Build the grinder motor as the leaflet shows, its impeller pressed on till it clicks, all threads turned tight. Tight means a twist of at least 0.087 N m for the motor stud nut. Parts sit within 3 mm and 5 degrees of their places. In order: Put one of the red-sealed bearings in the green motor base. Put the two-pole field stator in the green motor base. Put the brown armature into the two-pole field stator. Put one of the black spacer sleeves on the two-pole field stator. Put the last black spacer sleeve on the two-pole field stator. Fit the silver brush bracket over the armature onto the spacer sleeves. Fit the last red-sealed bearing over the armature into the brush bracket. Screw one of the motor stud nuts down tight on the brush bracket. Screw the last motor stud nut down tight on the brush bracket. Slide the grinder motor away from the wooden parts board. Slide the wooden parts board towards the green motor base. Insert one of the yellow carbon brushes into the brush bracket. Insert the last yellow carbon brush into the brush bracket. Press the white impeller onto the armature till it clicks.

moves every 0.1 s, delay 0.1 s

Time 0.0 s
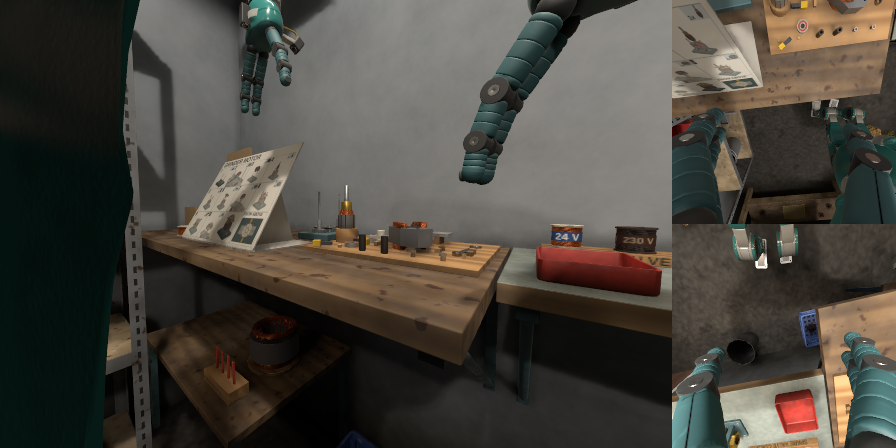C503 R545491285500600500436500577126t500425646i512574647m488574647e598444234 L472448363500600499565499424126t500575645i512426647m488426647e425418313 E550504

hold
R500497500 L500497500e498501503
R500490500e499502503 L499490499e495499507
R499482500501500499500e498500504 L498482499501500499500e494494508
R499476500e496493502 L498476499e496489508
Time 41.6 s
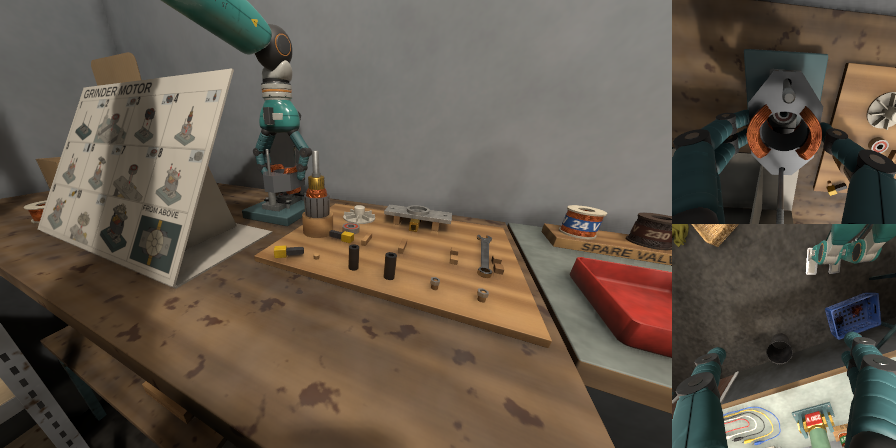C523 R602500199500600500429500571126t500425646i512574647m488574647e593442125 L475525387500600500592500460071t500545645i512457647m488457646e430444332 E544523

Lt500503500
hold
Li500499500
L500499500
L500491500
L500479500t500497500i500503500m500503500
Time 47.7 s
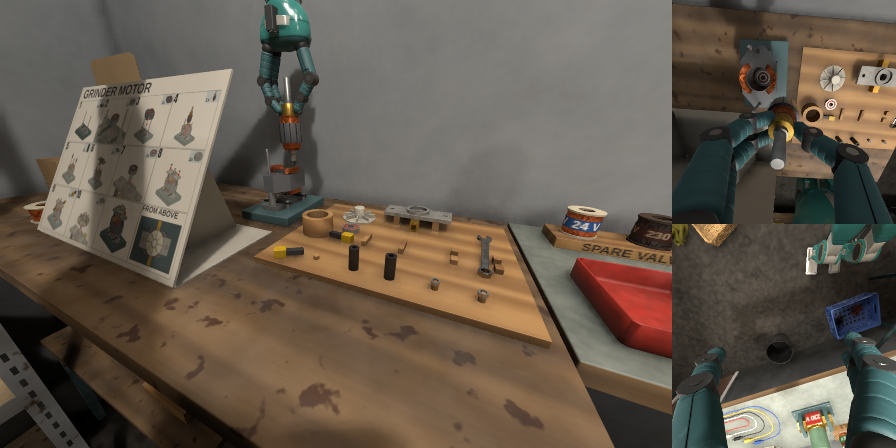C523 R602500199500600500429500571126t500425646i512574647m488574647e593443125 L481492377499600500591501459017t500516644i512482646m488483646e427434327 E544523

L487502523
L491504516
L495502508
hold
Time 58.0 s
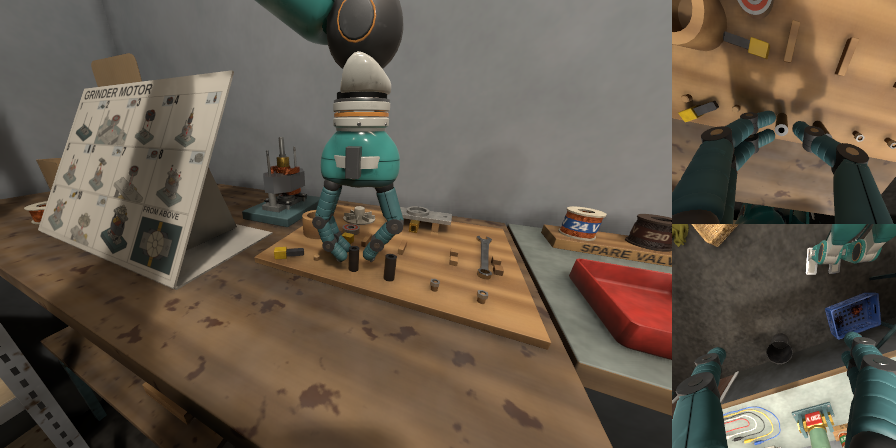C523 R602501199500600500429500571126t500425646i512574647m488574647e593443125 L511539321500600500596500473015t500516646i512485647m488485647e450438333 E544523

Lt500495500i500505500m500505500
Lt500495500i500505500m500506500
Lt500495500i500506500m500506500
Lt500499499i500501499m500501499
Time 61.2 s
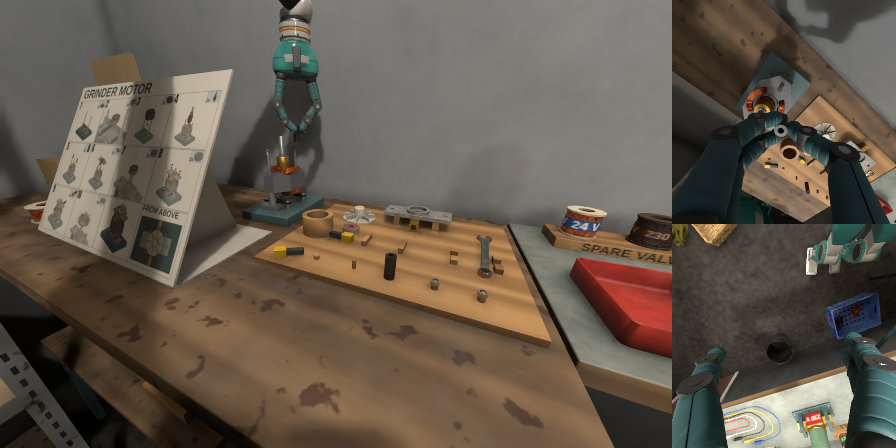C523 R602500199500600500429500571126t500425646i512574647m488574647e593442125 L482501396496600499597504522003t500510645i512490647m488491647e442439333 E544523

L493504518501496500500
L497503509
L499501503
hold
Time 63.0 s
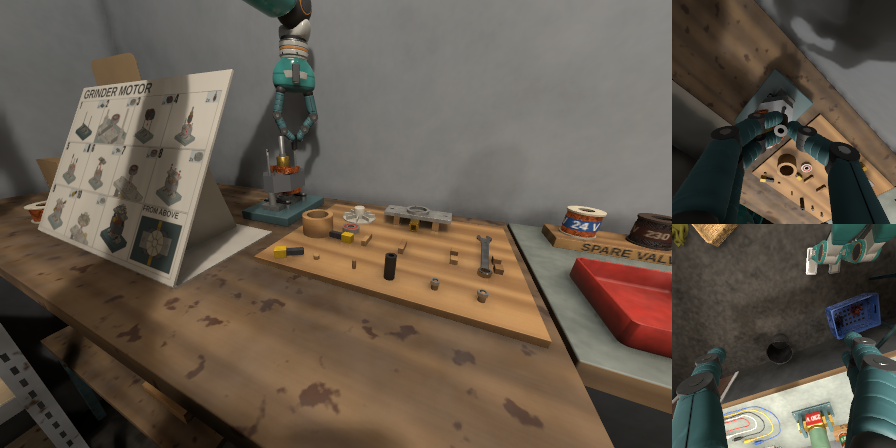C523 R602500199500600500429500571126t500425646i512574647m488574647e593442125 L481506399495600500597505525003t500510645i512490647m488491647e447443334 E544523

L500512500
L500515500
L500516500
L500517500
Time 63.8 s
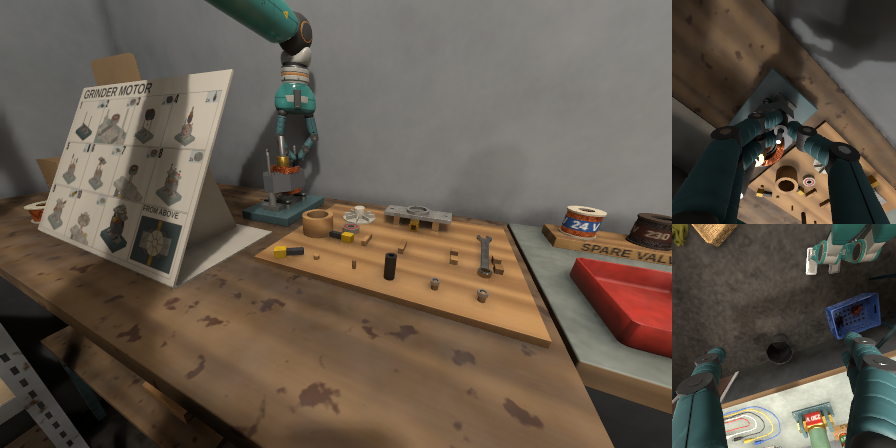C523 R602500199500600500429500571126t500425646i512574647m488574647e593442125 L481517399495600500597505525003t500510645i512490647m488491647e446447336 E544523

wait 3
Lt500497499i500503499m500503499
L500502500t500501500i500500501m500501500
L500501501t500502500i500498500m500498500
Lt500503500i500497500m500497500
L500500500t500504500i500496500m500496500
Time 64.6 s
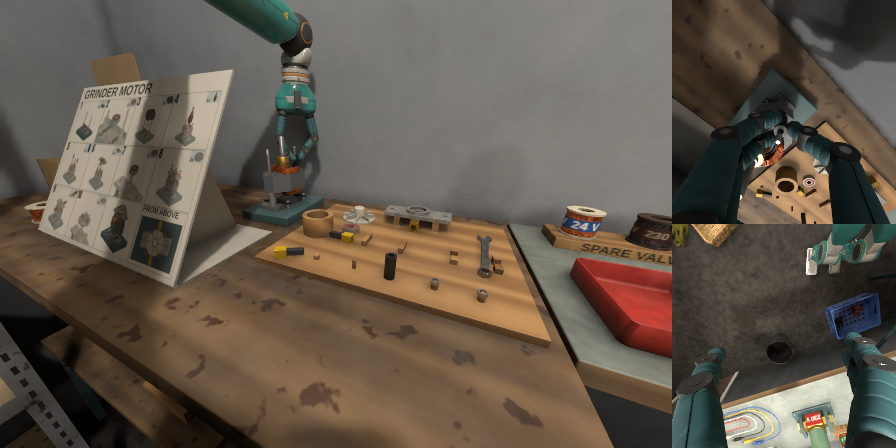C523 R602500199500600500429500571126t500425646i512574647m488574647e593443126 L481517399495600500597505525005t500512645i512489647m488490647e446447336 E544523

Lt500507500i500492500m500491500
Li500492500
Li500495500
Lt500502500m500498500
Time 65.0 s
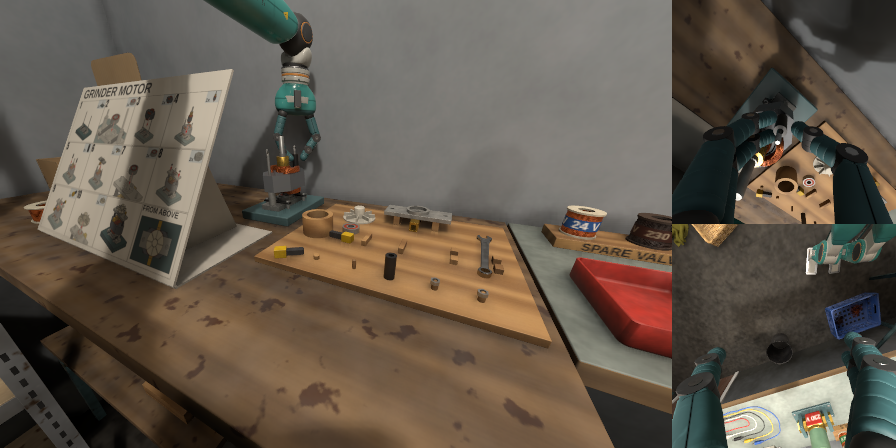C523 R602500199500600500429500571126t500425646i512574647m488574647e593442125 L481517399495600500597505525020t500518645i512482647m488482647e446447336 E544523

hold
L500498500
L500487500
L501475498
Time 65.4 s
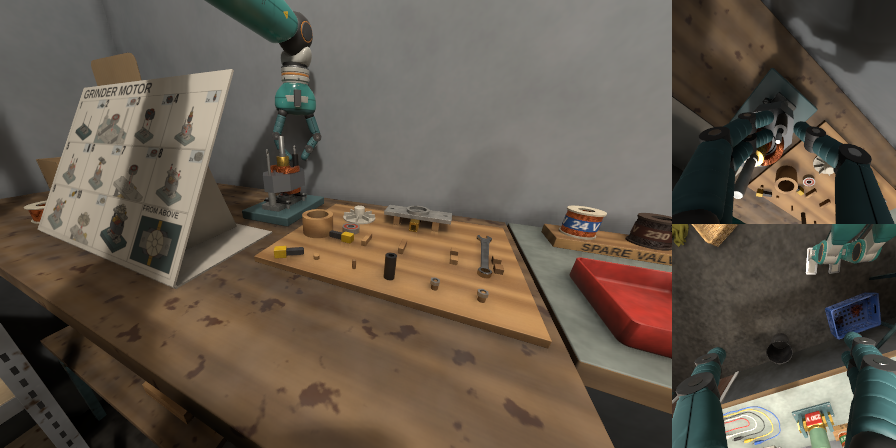C523 R602500199500600500429500571126t500425646i512574647m488574647e593442125 L481513399495600500597505525022t500520645i512481647m488481647e446446335 E544523

L504467491e498480494
L509464482e493477492
L515472470e485478490
L519483460499500499500
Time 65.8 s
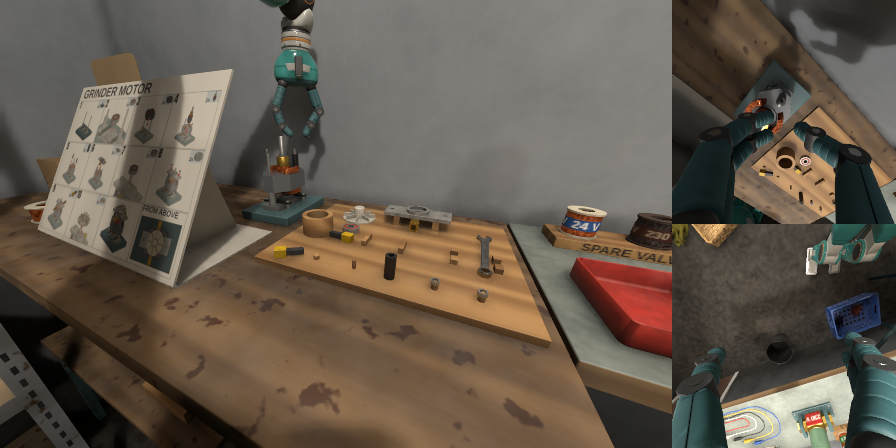C523 R602500199500600500429500571126t500425646i512574647m488574647e593442126 L486500389495600500597505525022t500520645i512481647m488481647e442437332 E544523

L522492455
L523498454
L524501454500500499500
L524500453
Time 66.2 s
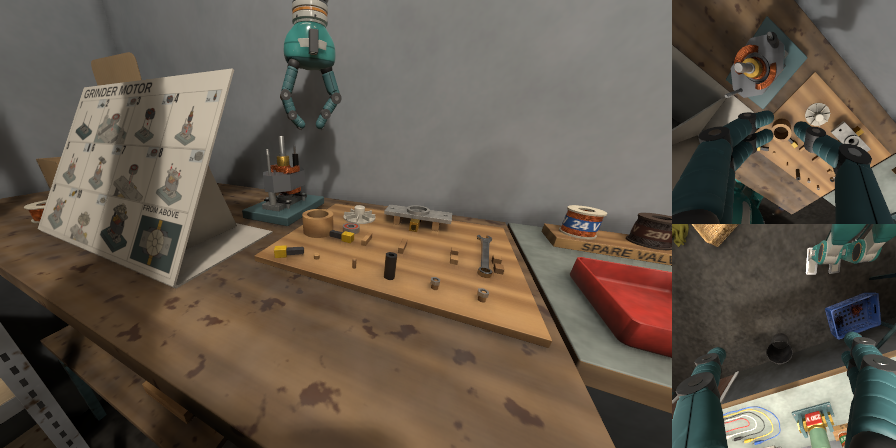C523 R602500199500600500429500571126t500425646i512574647m488574647e593442125 L495499371496600500597503525022t500520645i512481647m488481647e435432329 E544523

L523500454e499491495
L523500453499500499500e504490496
L523500454
L523500454
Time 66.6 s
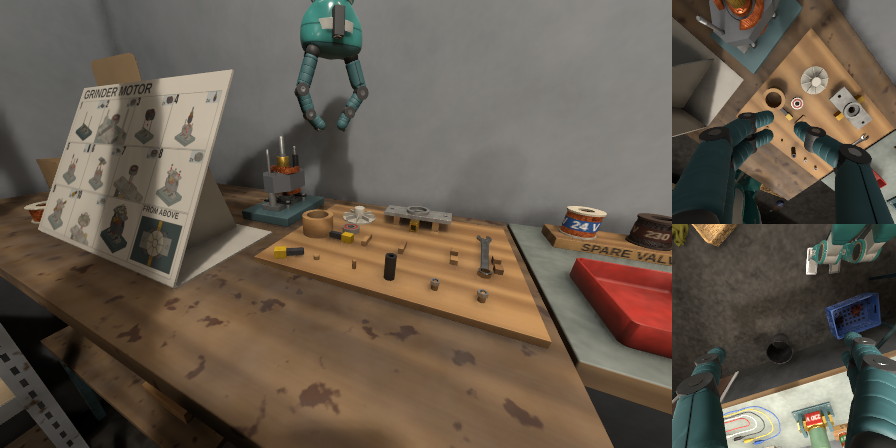C523 R602500199500600500429500571126t500425646i512574647m488574647e593443125 L506499348497600500597502525022t500520645i512481647m488481647e436429327 E544523

L524500454500500499500
L524501454
L523502454499500499500e518487495
L522505455499500498500
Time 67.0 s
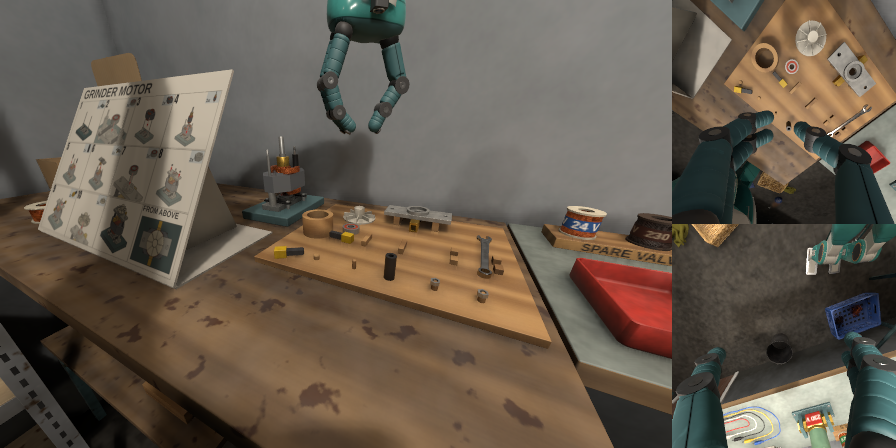C523 R602500199500600500429500571126t500425646i512574647m488574647e593442125 L515499330499600500597501525022t500520645i512481647m488481647e443424326 E544523

L520517461
L516530469
L510541481
L504544492
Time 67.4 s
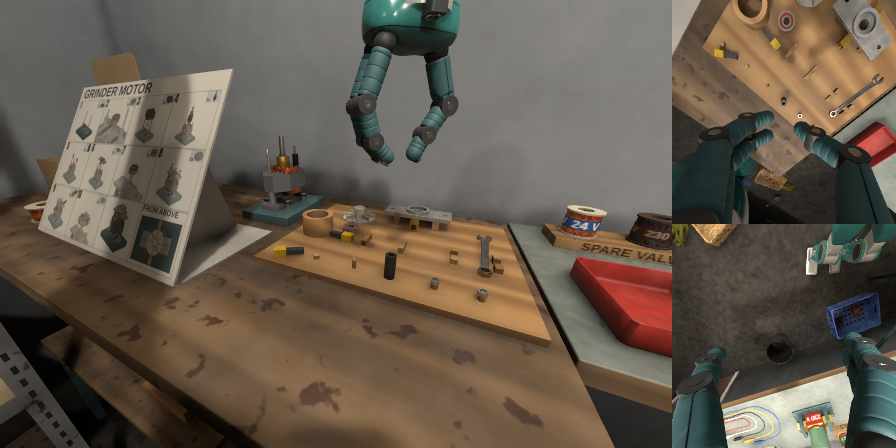C523 R602500199500600500429500571126t500425646i512574647m488574647e593442125 L522514316499600500597501525022t500520645i512481647m488481647e453424326 E544523

L501540498
L500534500e512511505
L500528501e511508503
L500521500
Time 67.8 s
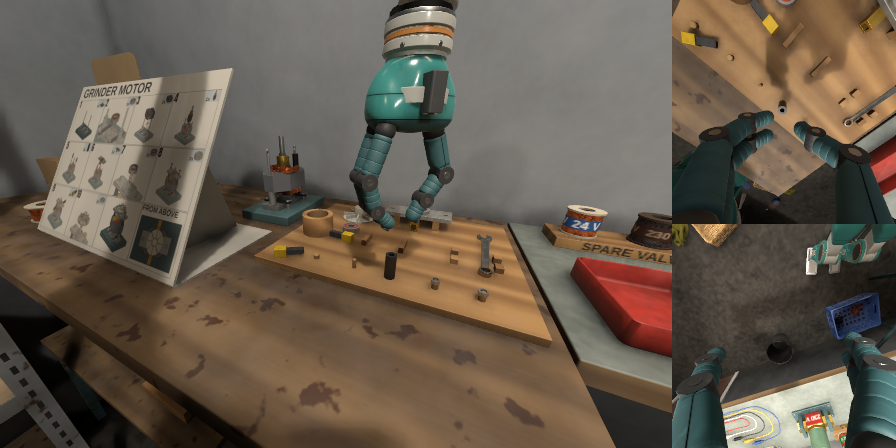C523 R602500199500600500429500571126t500425646i512574647m488574647e593442125 L522527316500600500597500525022t500520645i512481647m488481647e459430329 E544523

L500511500
hold
hold
hold
hold
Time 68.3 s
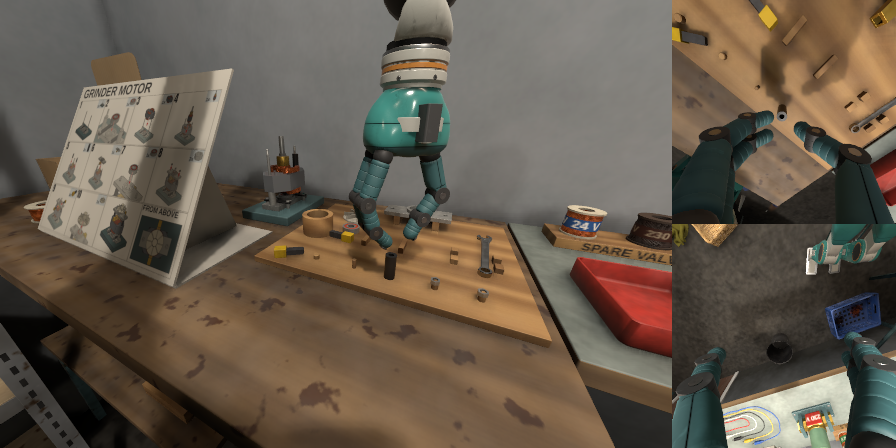C523 R602500199500600500429500571126t500425646i512574647m488574647e593442125 L522529316500600500597500525022t500520645i512481647m488481647e460431329 E544523

L500506500
L499513501
L499516501
L500515500
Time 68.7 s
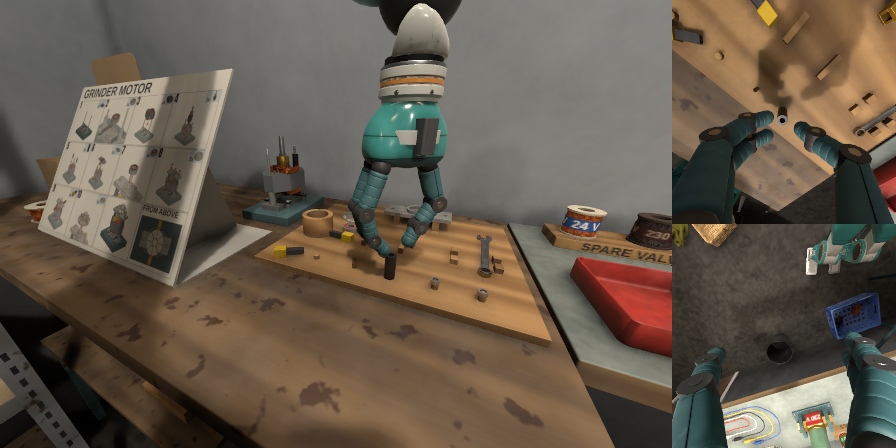C523 R602500199500600500429500571126t500425646i512574647m488574647e593442125 L522535316500600500597500525022t500520645i512481647m488481647e462433330 E544523

L500512500
L500509500
hold
L500502500
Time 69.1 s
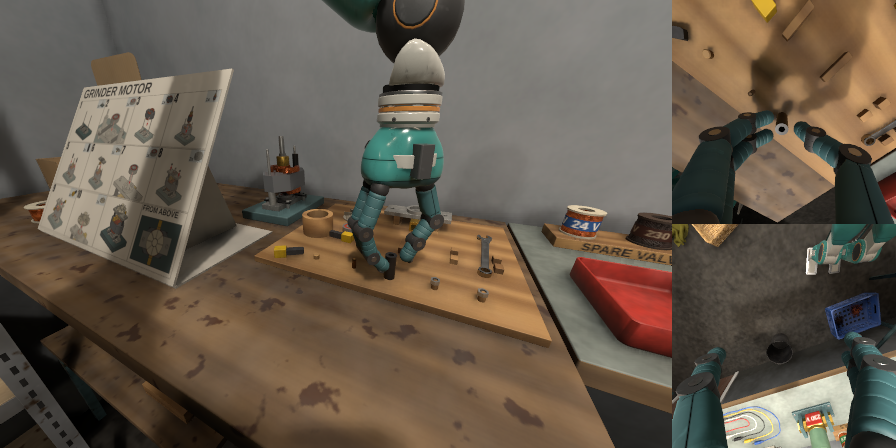C523 R602500199500600500429500571126t500425646i512574647m488574647e593442125 L522538316500600500597500525022t500520645i512481647m488481647e463435331 E544523

hold
L500500500t500496501i500506500m500505500
hold
Lt500495500i500506500m500505500
Lt500494500i500506500m500505500
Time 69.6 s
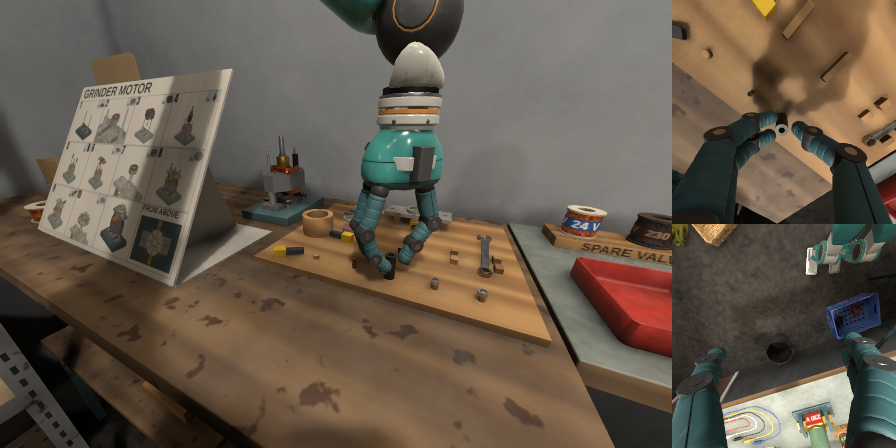C523 R602500199500600500429500571126t500425646i512574647m488574647e593442125 L522538316500600500597500525012t500515646i512486647m488485647e463435331 E544523

Lt500494500i500506500m500505500
Lt500495500i500506500m500505500
Lt500500499i500507500m500505500
Lt500498499i500503499m500501500
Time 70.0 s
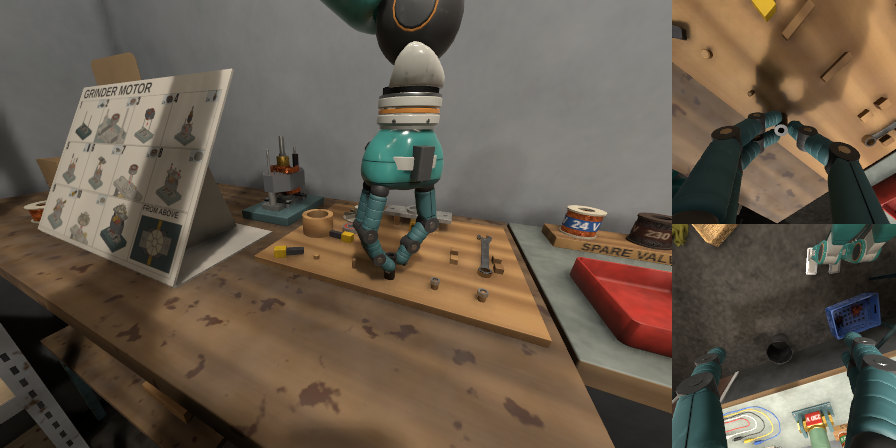C523 R602500199500600500429500571126t500425646i512574647m488574647e593442125 L522538316500600500597500525005t500513646i512491648m488490647e463435331 E544523

Lt500494498i500504498m500503499
Lt500489496i500505497m500504498
Li500506497m500505497
Li500507496m500506497
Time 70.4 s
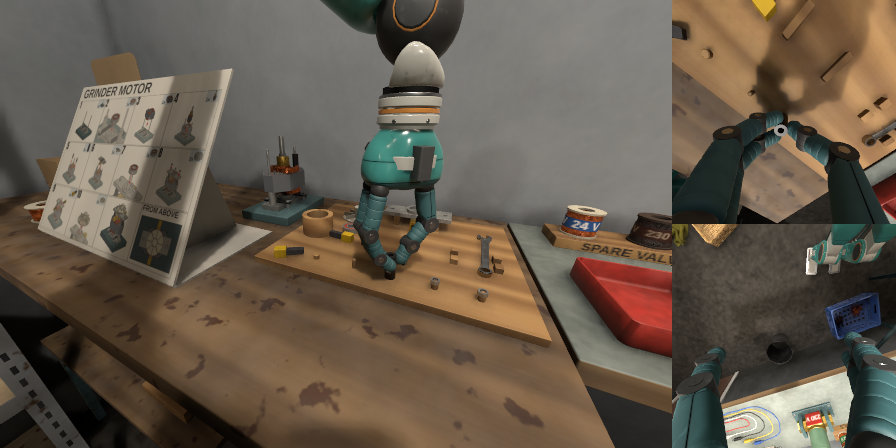C523 R602500199500600500429500571126t500425646i512574647m488574647e593442125 L522538316500600500597500525003t500510645i512491647m488490647e463435331 E544523

Li500508497
hold
hold
L500488500
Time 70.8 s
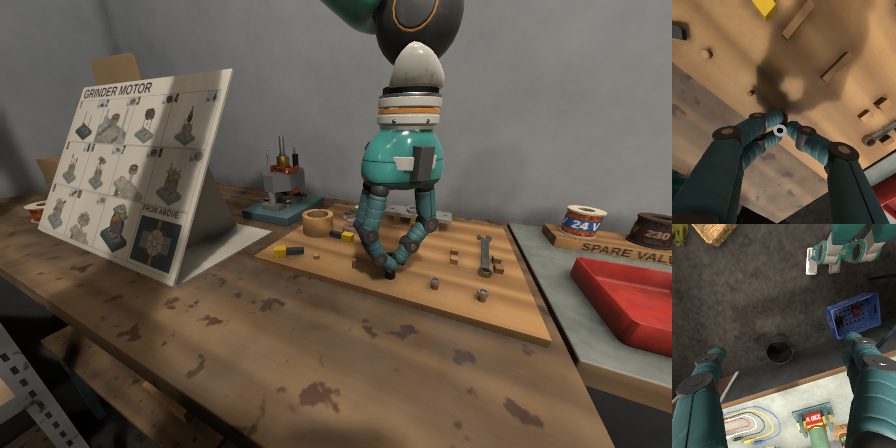C523 R602500199500600500429500571126t500425646i512574647m488574647e593442125 L522538316500600500597500525002t500510645i512491647m488491646e463435331 E544523

L500474500
L499463500
L497457502e481482493
L493454507e477482492
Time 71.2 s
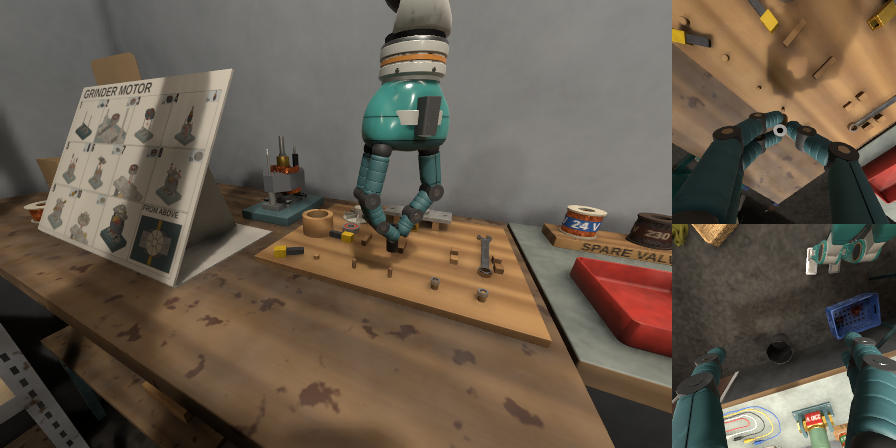C523 R602500199500600500429500571126t500425646i512574647m488574647e593442125 L522523316500600500597500525002t500510645i512491647m488491646e457429329 E544523

L489453513e472485493
L483458520
L477465527
L473475532
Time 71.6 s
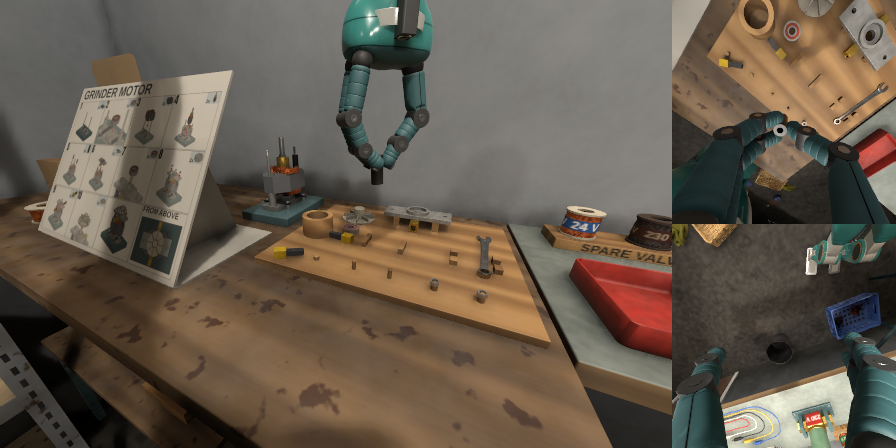C523 R602501199500600500429500571126t500425646i512574647m488574647e593443125 L514505325500600500597500525002t500510645i512491647m488491646e442425326 E544523

L470484536
L468492538
L467497539501500501500e473509497
L467499539e479508497
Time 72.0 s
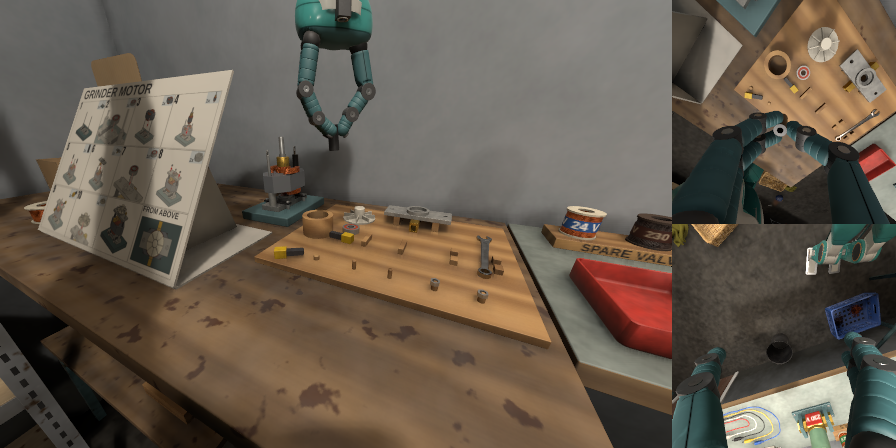C523 R602500199500600500429500571126t500425646i512574647m488574647e593442125 L499500343500600500597500525002t500510645i512491647m488491646e428429325 E544523

L467500539500500501500
L466500539500500501500
L467501538
L469501537501501501500
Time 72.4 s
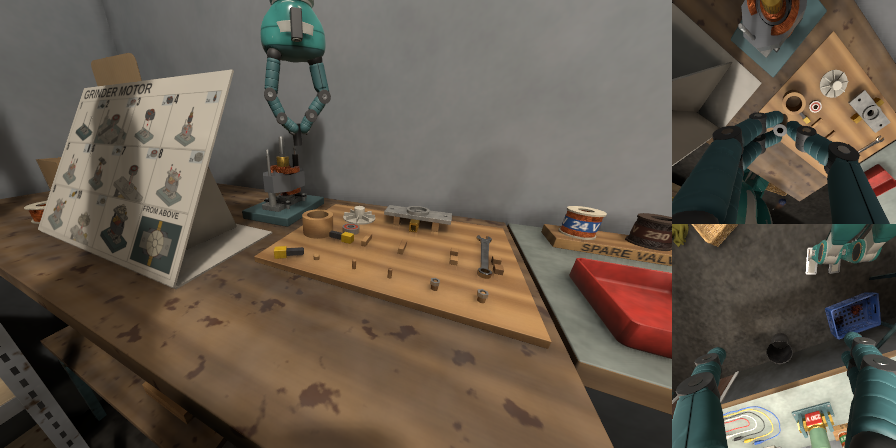C523 R602500199500600500429500571126t500425646i512574647m488574647e593443125 L484500361499600500597501524002t500510645i512491647m488491646e420434325 E544523

L470501535
L475501530
L478502525e499501500
L483504520
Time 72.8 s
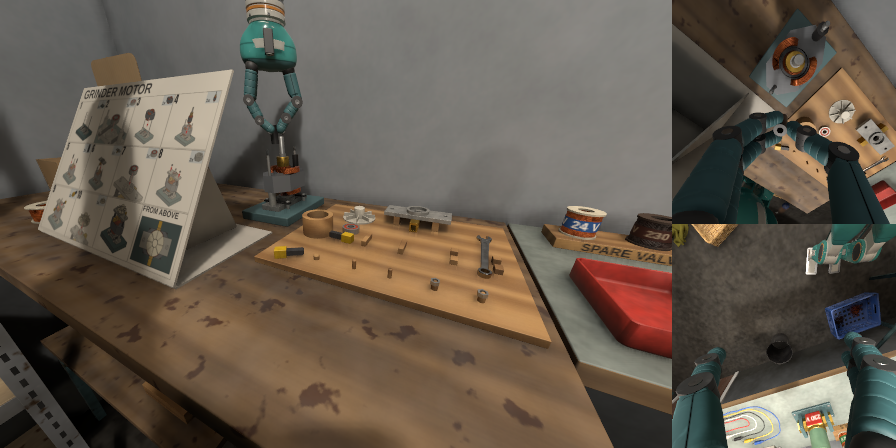C523 R602500199500600500429500571126t500425646i512574647m488574647e593442125 L474501372498600500597502524002t500510645i512491647m488491646e417436324 E544523

L489504514
L494503507
hold
hold
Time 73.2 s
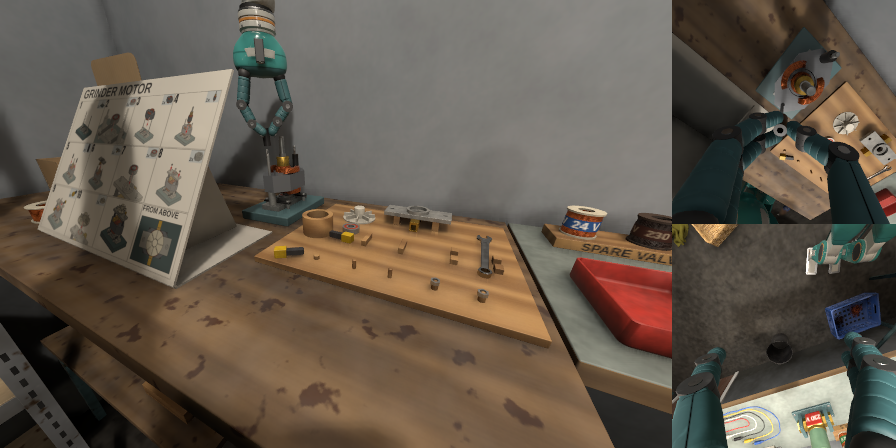C523 R602500199500600500429500571126t500425646i512574647m488574647e593442125 L471502376498600500597502524002t500510645i512491647m488491646e417437325 E544523

hold
hold
L500501500500500502500
L500501500501500504500
L501502500502500504500
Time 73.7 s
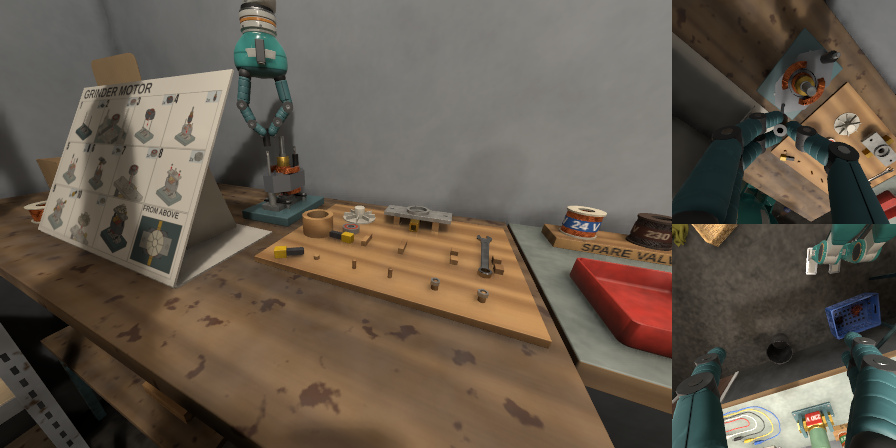C523 R602500199500600500429500571126t500425646i512574647m488574647e593442125 L471502376495600501597504524002t500510645i512491647m488491646e418436325 E544523

L501504500501500503500
L500505500e499504501
L499505500
L499506500
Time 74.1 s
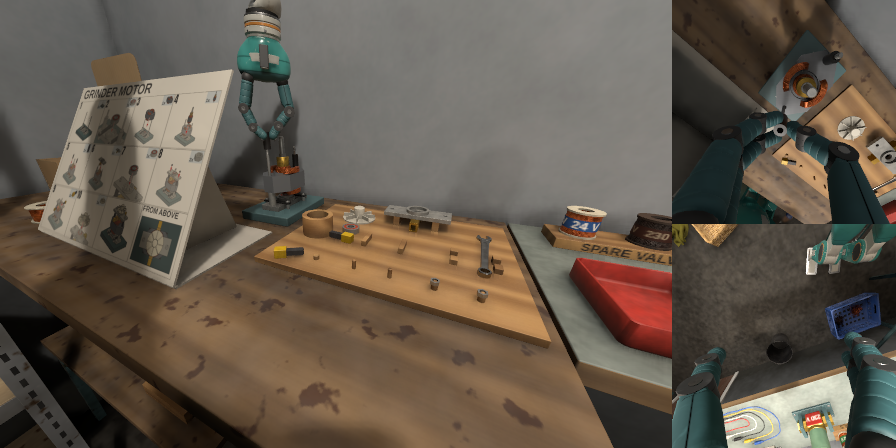C523 R602500199500600500429500571126t500425646i512574647m488574647e593443125 L471504376493600502597506524002t500510645i512491647m488491646e419438326 E544523

L500505500
L501504500
hold
hold
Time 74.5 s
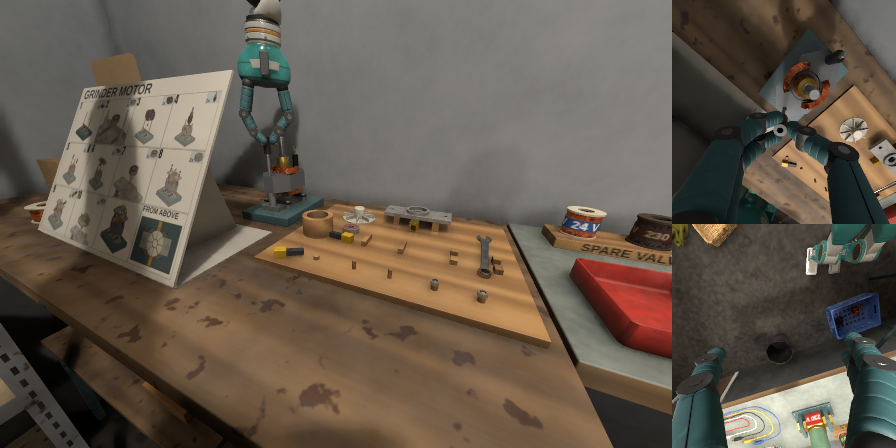C523 R602500199500600500429500571126t500425646i512574647m488574647e593443125 L471506376493600502597507524002t500510645i512491647m488491646e419438326 E544523

hold
L500506500
L500512500
L500516500
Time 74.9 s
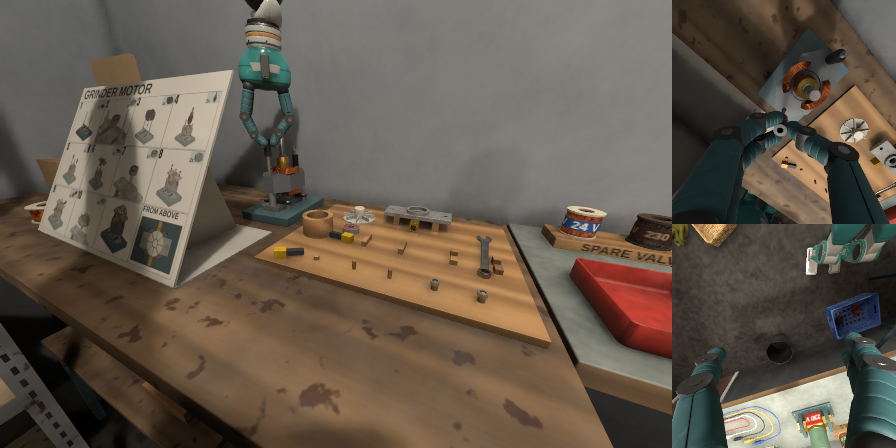C523 R602500199500600500429500571126t500425646i512574647m488574647e593443125 L471509376493600502597507524002t500510645i512491647m488491646e419439326 E544523

L500517500
L500516500
L500515500
L500513500
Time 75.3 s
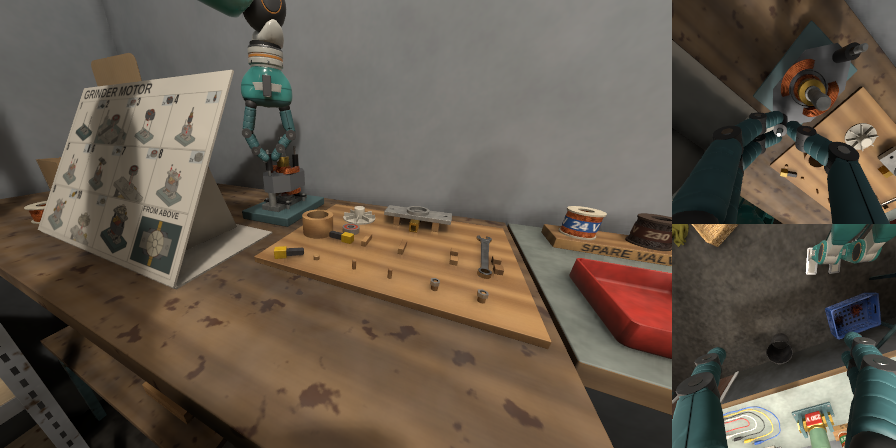C523 R602500199500600500429500571126t500425646i512574647m488574647e593443125 L471516376493600502597507524002t500510645i512491647m488491646e420440327 E544523

L500509500
L500504500
L499504500
hold
hold
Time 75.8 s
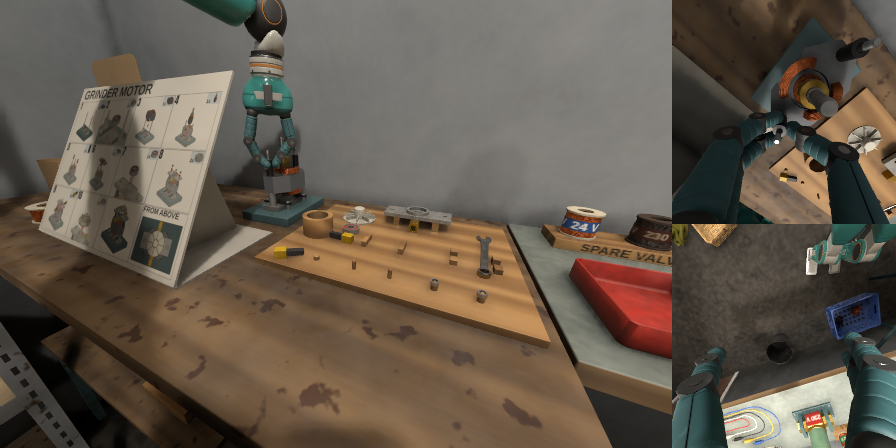C523 R602501199500600500429500571126t500425646i512574647m488574647e593443126 L471517376493600502597506524001t500509645i512491647m488491646e420441327 E544523

L499502500i500507497
Lt500497499i500503498m500501500
L499501500t500505500i500496499m500494500
Lt500510501i500491500m500490501
L499500500t500510501i500490500m500490501
L500499500i500491500m500491501
